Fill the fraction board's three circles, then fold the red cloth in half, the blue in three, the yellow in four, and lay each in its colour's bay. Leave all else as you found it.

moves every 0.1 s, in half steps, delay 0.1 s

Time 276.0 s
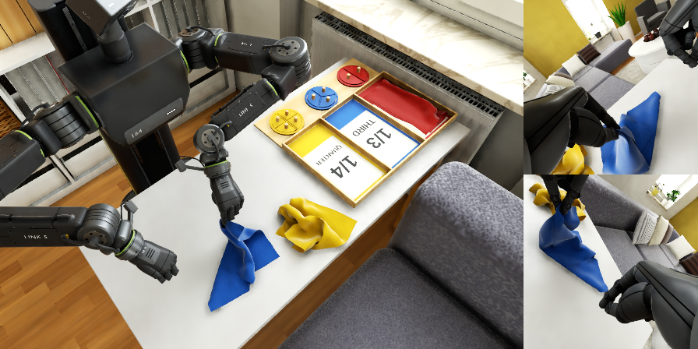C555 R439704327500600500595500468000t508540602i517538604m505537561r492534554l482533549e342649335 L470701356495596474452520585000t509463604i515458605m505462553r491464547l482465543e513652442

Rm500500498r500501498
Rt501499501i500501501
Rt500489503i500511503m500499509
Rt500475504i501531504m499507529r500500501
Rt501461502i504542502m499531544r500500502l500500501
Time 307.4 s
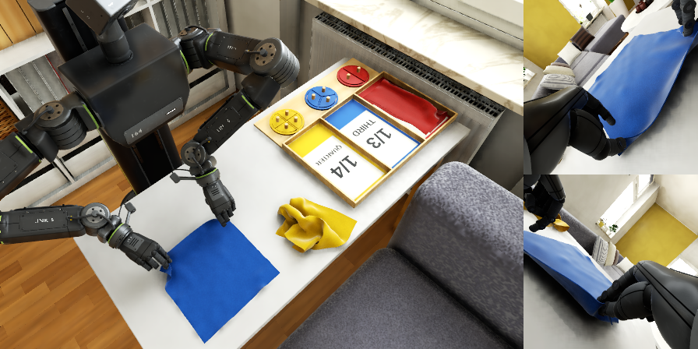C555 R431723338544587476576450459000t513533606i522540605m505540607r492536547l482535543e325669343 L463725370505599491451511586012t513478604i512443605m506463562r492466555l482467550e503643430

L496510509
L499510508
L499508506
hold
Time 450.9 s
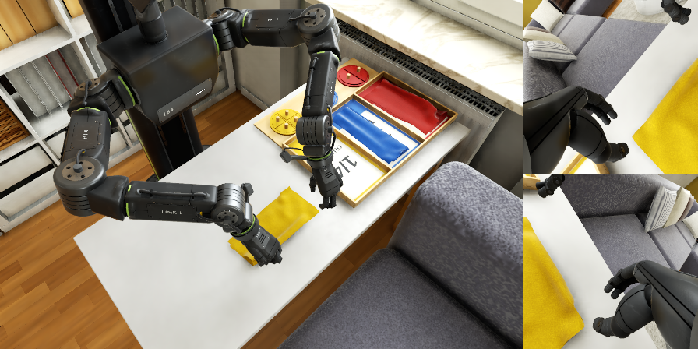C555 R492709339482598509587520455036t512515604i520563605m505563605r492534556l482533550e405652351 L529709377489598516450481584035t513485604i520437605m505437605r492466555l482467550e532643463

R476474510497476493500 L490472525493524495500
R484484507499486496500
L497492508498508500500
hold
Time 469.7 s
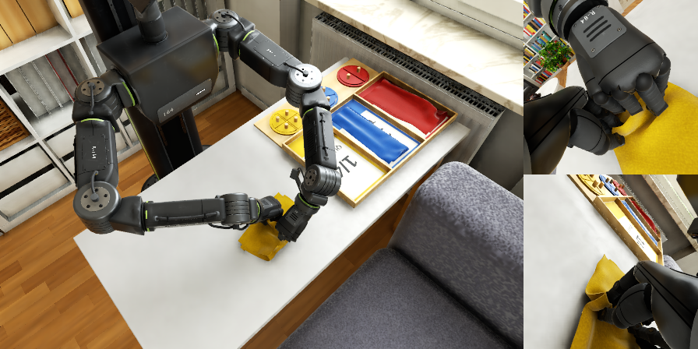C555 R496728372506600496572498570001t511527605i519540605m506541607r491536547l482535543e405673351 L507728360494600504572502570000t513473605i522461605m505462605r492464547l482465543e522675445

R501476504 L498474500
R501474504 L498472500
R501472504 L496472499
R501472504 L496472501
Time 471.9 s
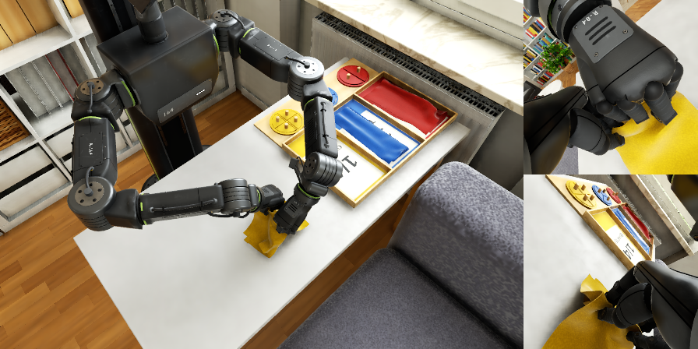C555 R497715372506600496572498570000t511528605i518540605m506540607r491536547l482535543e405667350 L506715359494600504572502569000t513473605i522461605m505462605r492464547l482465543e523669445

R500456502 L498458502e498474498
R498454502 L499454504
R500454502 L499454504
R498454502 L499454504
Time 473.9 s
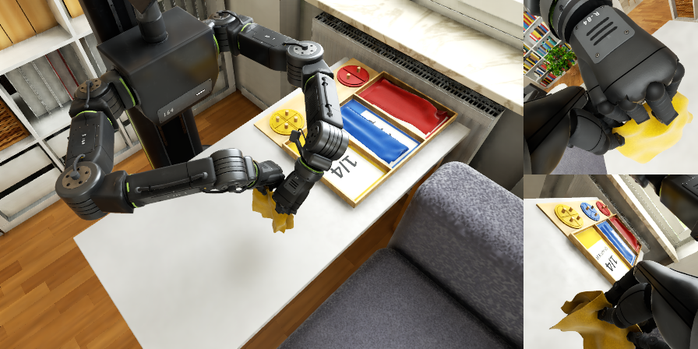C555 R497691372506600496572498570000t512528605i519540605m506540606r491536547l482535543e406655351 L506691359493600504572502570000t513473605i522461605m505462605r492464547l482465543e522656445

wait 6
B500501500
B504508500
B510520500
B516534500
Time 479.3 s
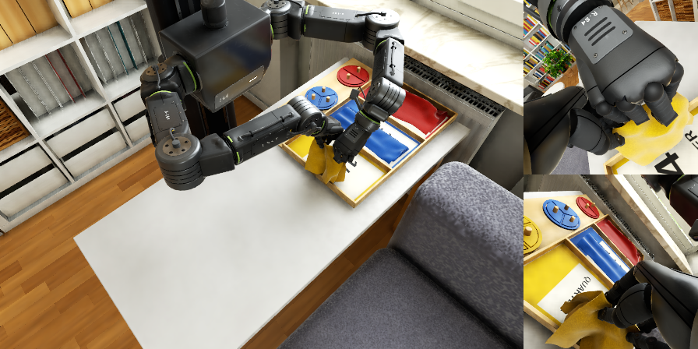C555 R536701415504600495575500566000t511528605i519540605m506540606r491536547l482535543e453653366 L545701401492600502575505566000t513473605i522461605m505462605r492464547l482465543e579662487

R517524519497500504500 L517524519495500505500
R517524519 L519522520495500505500
R519522520495500503500 L519522520495500505500
R517522519 L519522520495500505500
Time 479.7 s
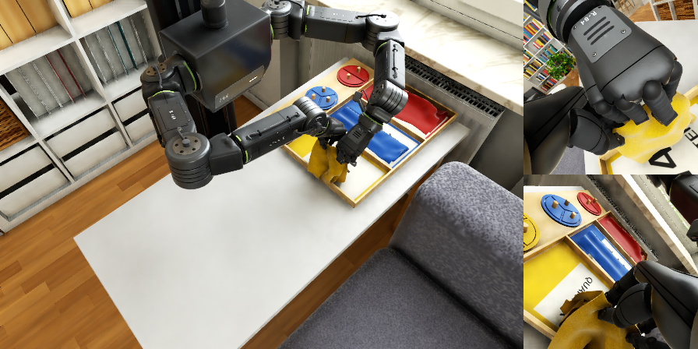C555 R539705418503600494575502566000t511528605i519540605m506540606r491536547l482535543e457654367 L547704404489599499575509566000t513473605i522461605m505462605r492464547l482465543e580665491

R517522519495500503500 L519522520495500505500
R517522519 L519522520495500505500
R517524519497500504500e534502516 L519522520495500505500e504518521
R519524520497500504500 L519522520495500505500e504512525
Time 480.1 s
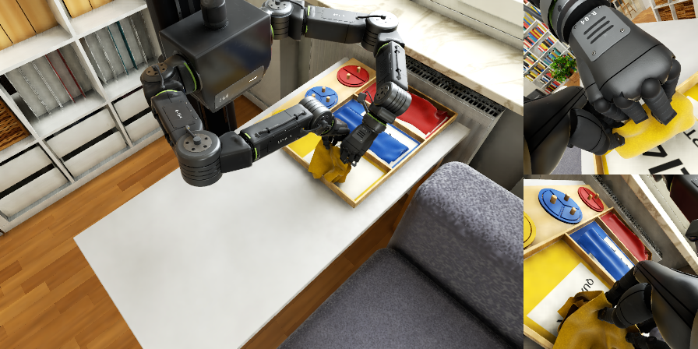C555 R542708421501600492575505566000t511528605i519540605m506540606r491536547l482535543e462655369 L550708406486599497575513565000t513473605i522461605m505462605r492464547l482465543e581669495

R519522520 L517522519495500505500
R517522519495500503500 L519522520495500507500
R517522519 L517522519495500507500
R517522519495500503500 L519522520495500505500
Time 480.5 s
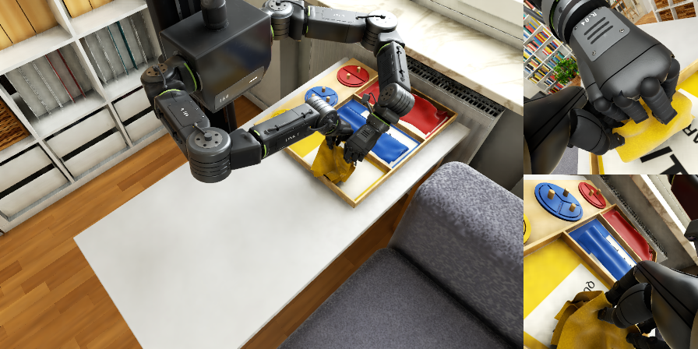C555 R545712423499600491575507566000t511528605i519540605m506540606r491536547l482535543e467656372 L553712409483598494574517565000t513473605i522461605m505462605r492464547l482465543e581671499

R517522519i499494497 L519522520495500505500
R517522517497500504500 L517522517495500505500
R515522517 L517522517495500505500
R515522517498500502500i498494497 L515520517495500505500
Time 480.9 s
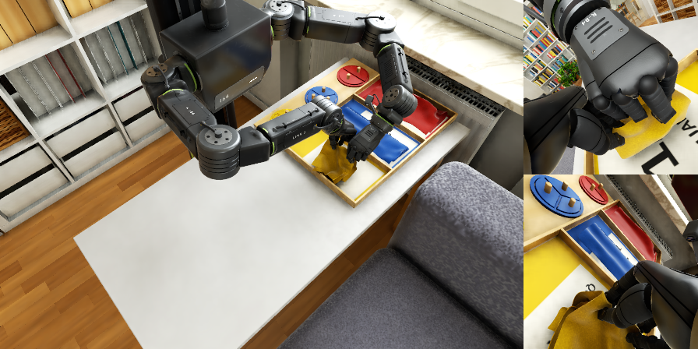C555 R548715426497599489575510566000t512528605i520540605m506540606r491536547l482535543e471657375 L556715412480598491573521565000t513473605i522461605m505462605r492464547l482465543e581674502

R515520517498500502500 L515520517495500505500
R515518517496500501500 L513518517495500505500
R514518515 L516518515495500505500
R514518515498500502500 L514518515495500505500
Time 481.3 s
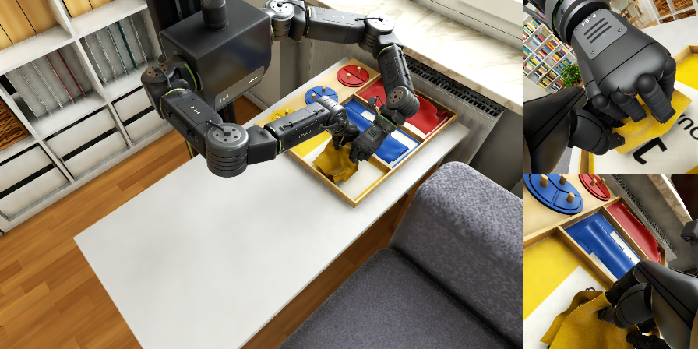C555 R550718428496599488575511566000t512528605i520540605m506540606r491536547l482535543e475658377 L559718414477597489573524564000t513473605i522461605m505462605r492464547l482465543e581677505

R512518512498500502500 L514518515
R510514512 L510514512497500504500
R506510509 L508510510
L503506507498500502500
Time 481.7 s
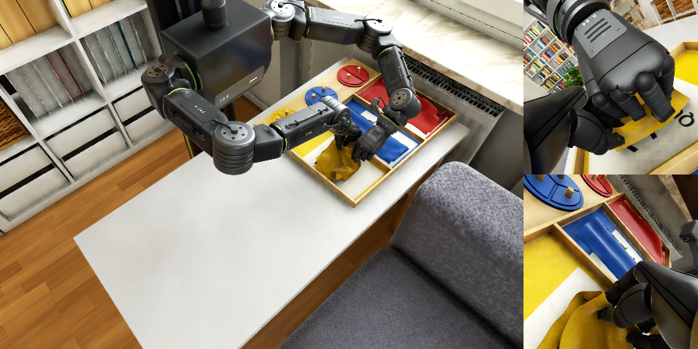C555 R553722431495599486574513565000t512528605i520540605m506540606r491536547l482535543e478660380 L561721416474596487572528563000t513473605i522461605m505462605r492464547l482465543e581679508

hold
R500500502
L498498500
hold
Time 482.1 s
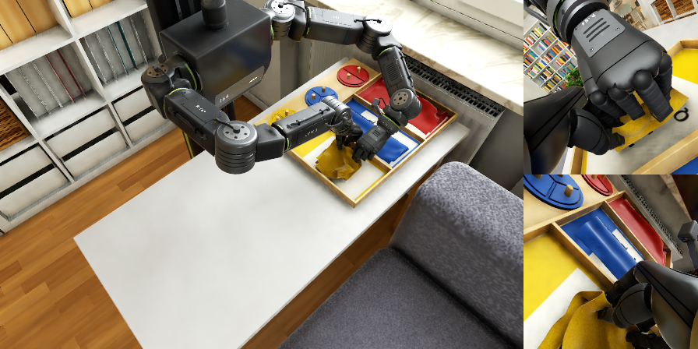C555 R554723431495599486574513565000t512528605i520540605m506540606r491536547l482535543e479660380 L562722417474595486572529563000t513473605i522461605m505462605r492464547l482465543e581680509

Ri498494497
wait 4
R496500499 L496498499
hold
hold
R496498499500500502500
hold
hold
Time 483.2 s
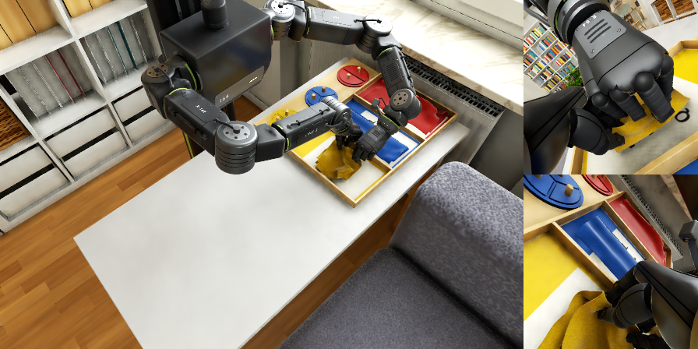C555 R553723431494599486574514565000t512528605i520540605m506540606r491536547l482535543e479660380 L562722417474595486572529563000t513473605i522461605m505462605r492464547l482465543e581680508

hold
Ri499496498
R498496502t502517494i499499499m499494496r500500501l500499501 L498498500t501483494i497504498m499503497r500500501l500500501
R498494502t502504498i501510501m500508499r501498503l501498504 Lt500496498i499493501m500490500r500501503l500501503
R498492502t501492499i502517501m500516499r500499505l501498506 L500496500t500507500i499483502m500481501r500502507l501502506
R498492500t501488500i501517500m499518499r500499507l500499503 Lt500511500i500480501m501479501r500501505l500501504
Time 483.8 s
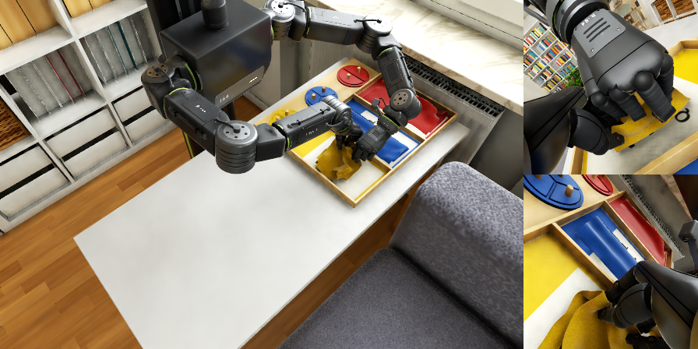C555 R553722431494599486574514565001t512529605i520543606m506543606r491535548l482534544e479660381 L562722417474595486572529563000t513472604i521458605m505459605r492465548l482465544e581680508

R498492500t500488500i499514499m499514499l500500501e498488500 L500496502t500512500i500484499
R498492500t500495500i499507499m499507500r500499503l500500501e498488500 Lt500505500i499493499m500494500r500500502l500500501
R498492502m500502500r500500501e502490502 L500496502l500500501
R498492502e500500500 L498496502r500500502l500500501
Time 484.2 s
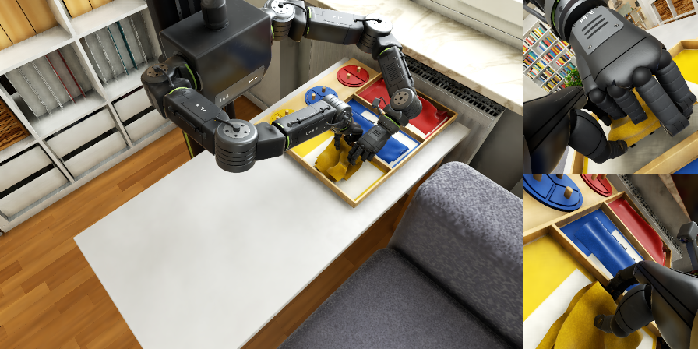C555 R553721431494599486574514565031t513518604i520561605m505561605r492534555l482533548e479659381 L562722417474595486572529563031t513482604i521439605m505439606r492466553l482467548e581679508

R498492502l500500501 Ll501501502
L498496502
R498494500
Rl501500501 L500496502
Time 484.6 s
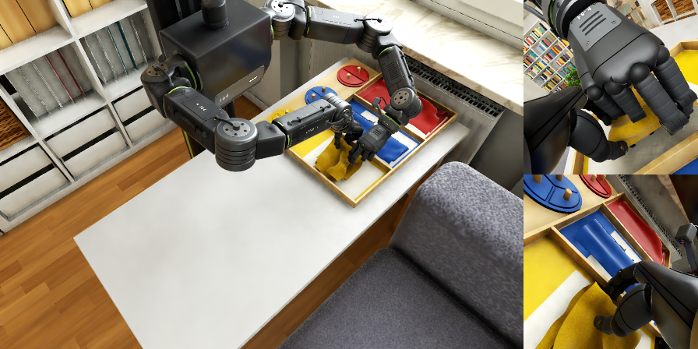C555 R553720431494599486574514565031t513518604i520561605m506561605r492534555l482533549e479658381 L562721417474595486572529563031t513482604i520439605m505439606r492466555l482467550e581679509

hold
hold
L498498500
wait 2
R500496502 L498498502
R501494504 L501496504502500498500
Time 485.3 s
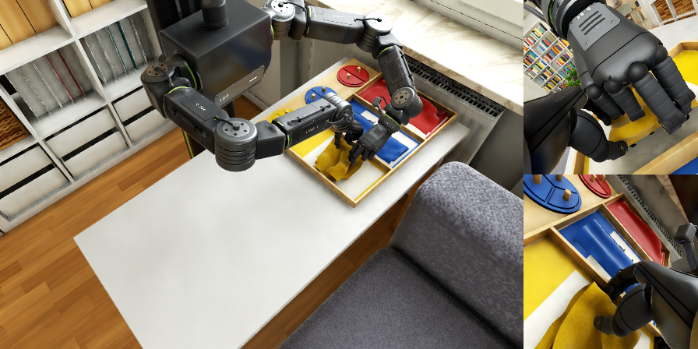C555 R553720431494599486574514565031t513518604i520561605m506561605r492534555l482533550e479658381 L562721417474595486572529563031t513482604i520439605m505439606r492466555l482468550e581679509

R506492509 L505492507505500495500
R510490512 L508488512507500493500
R514486515 L512486514508500491500
R513484517500500498500 L514484515510500490500
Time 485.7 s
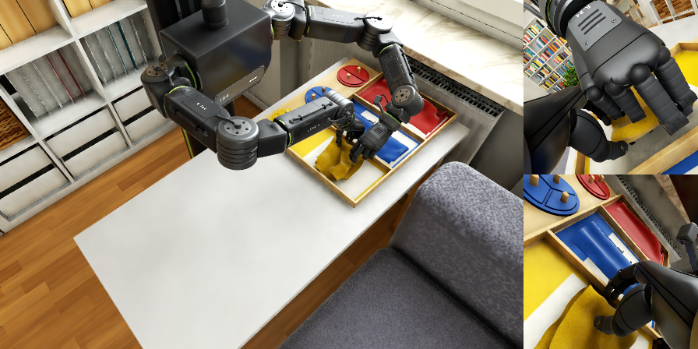C555 R555719432494599486574514565031t513518604i520561605m506561605r492534555l482533550e480658382 L563720418476596488572526564031t513482604i520439605m505439606r492466555l482468550e581678509

R513482517 L514482515510500490500
R511480516 L514478513510500488500
R506474513503500496500 L513474508510500488500
R500468512503500494500 L512466502510500488500
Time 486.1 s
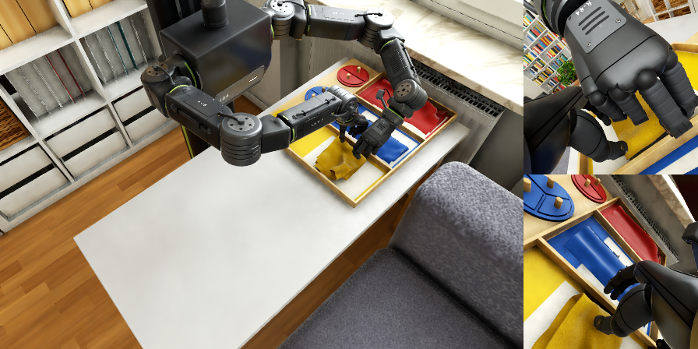C555 R557716435494599486574514565031t513518604i520561605m506561605r492534555l482533550e482657384 L566718421481598493574519565031t513482604i520439605m505439606r492466555l482468550e581675510

R494464509505502493500 L509462495512502488500
R491460505505502493500 L508458491512500488500
R488460500505504493500e482476487 L506458487510498488500e503468472
R481462495507508495500e478476484 L505458481510496490500e501466470
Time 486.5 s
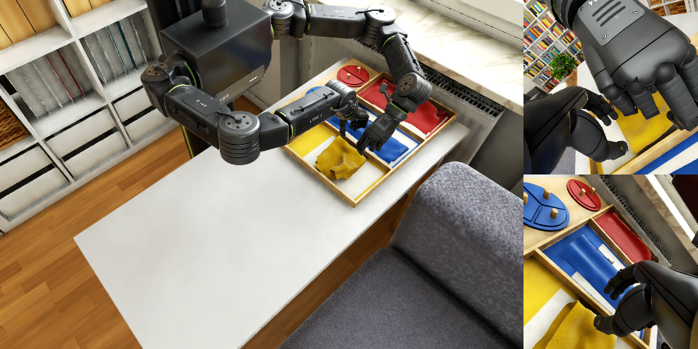C555 R557711436497599488575510565031t513518604i520561605m506561605r492534555l482533550e482656383 L568712420487599499575510565031t513482604i520439605m505439606r492466555l482468550e582671508

R472466487507516497500 L507460471508490491500
R463470477506522499500 L507464463507486493500
R457472468506528501500 L506468454505482493500
R454474463508532503500 L507470450503480494500
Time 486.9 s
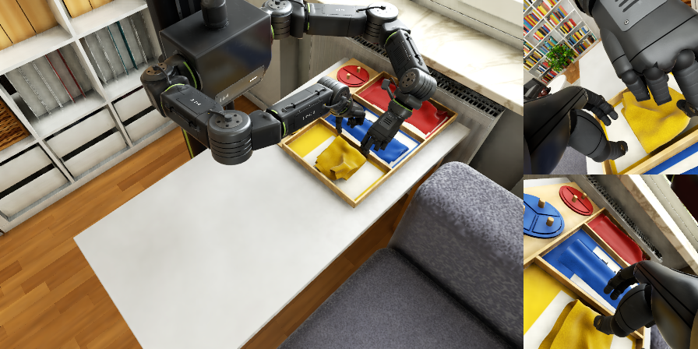C555 R553706434498600491580506559031t513518604i520561605m506561605r492534555l482533550e477651380 L570707416491600503572504569031t513482604i520439605m505439606r492466555l482468550e582667503

R454476463507532505500 L507470450503480494500
R456478464507532505500 L506472452503480496500
R463482471505526505500 L505476460503482496500
R471486479504520503500 L503482470
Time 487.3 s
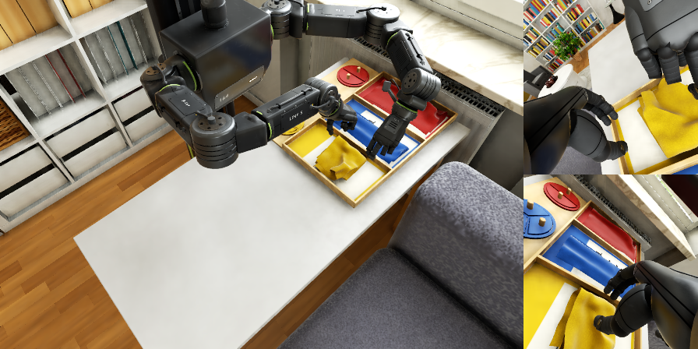C555 R547703429495600496589506545031t513518604i520561605m506561605r492534555l482533550e470648375 L571702409493600504564501577031t513482604i520439605m505439606r492466555l482468550e581664497

R482490487 L501490482500492498500
hold
hold
hold
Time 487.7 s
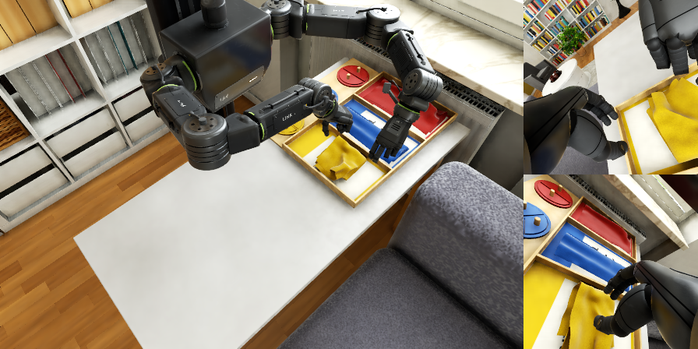C555 R544701426494600497592506539031t513518604i520561605m506561605r492534555l482533550e466646373 L572701406494600504561500579031t513482604i520439605m505439606r492466555l482468550e581662494

hold
R496500501t500496500i500503500m500503500 L496498501t500503500i500498500m500498500
R496502501500498500500t500491500i500509500m500509500 L491500503500502500500t500508500i500492500m500492500
R496504499500494498500t500486500i500514500m500514500 L487504506t500513500i500487500m500487500
R498506500500492498500t500483500i500516500m500517500 L482506507500504500500t500517500i500484500m500484500
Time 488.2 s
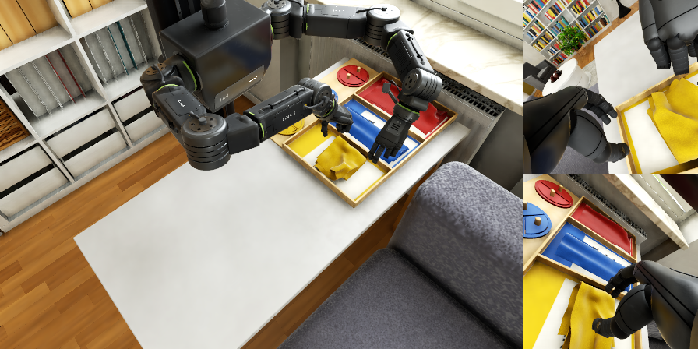C555 R544701426494600497592506539043t513512604i520568605m506567605r492534555l482533550e466646373 L571701406494600504561500579041t513487605i520434605m505433606r492466555l482468550e581662494

R498508500499490496500t500484500i500517500m500517500 L478508508500506500500t500518500i500483500m500483500
R496510499499488496500t500486499m500514500 L476510510500508500500t500515498i500487499m500485499
R496510499499488496500 L474510510500508500500
R496510499501488496500t500496499i500502499 L474510512500508500500i500497499
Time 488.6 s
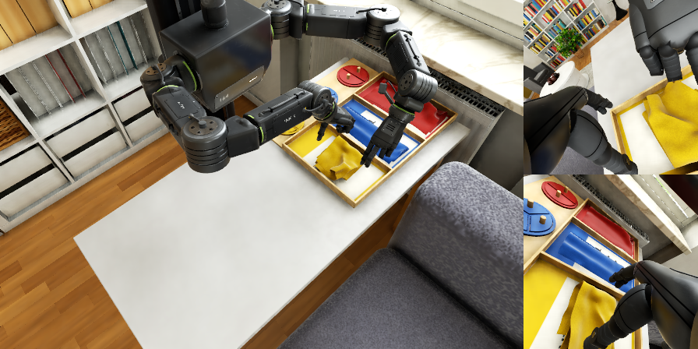C555 R544703426496600497590505544081t513492604i520587605m506588605r492534555l482533550e465648373 L569702407494600504563500577080t513508604i520414605m505413605r492466555l482468550e581663495

R496510497501488496500 L474510510500508500500t500502500
R496510497499486496500 L474510510
R496510497499486496500 L474510510500506500500e502502502
R496510499499486496500 L474510510500508500500e501500504
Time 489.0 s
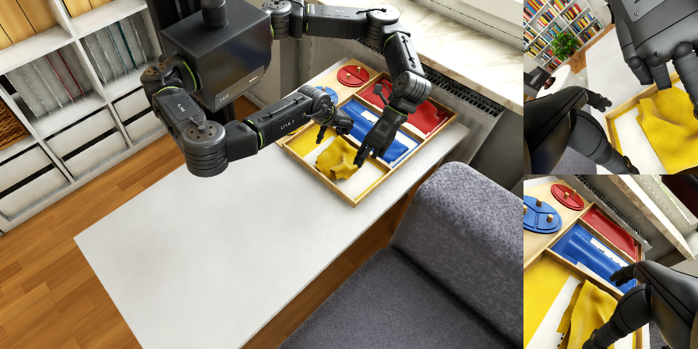C555 R543705426498600496586503550081t513490603i520589604m506590605r492534555l482533550e465650372 L565704408494600504566500575080t513511603i520411604m505411605r492466555l482468550e581664496

R496510499501488496500 L474510510500508500500
R496510499501488496500 L474510510500508500500
R498510500499488496500 L474510510500508502500
R498510500499488496500e498508498 L474510512
